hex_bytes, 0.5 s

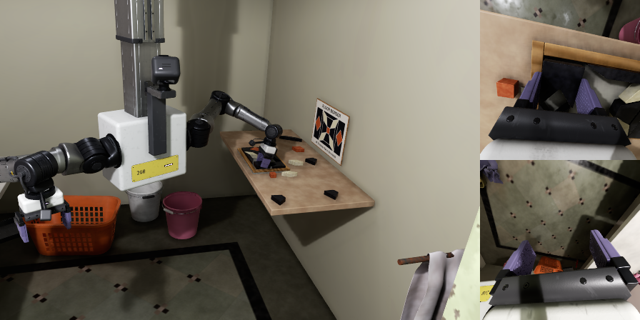R -475 590 870, 0 100 0, -75 0 -66, 94. L 161 777 1832, -26 96 -7, -26 0 97, 58. Base. Camera 1636, 2 39 92, 100 -6 0

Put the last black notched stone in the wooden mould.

80080080080080080000080D7DF83580080080037C800800800
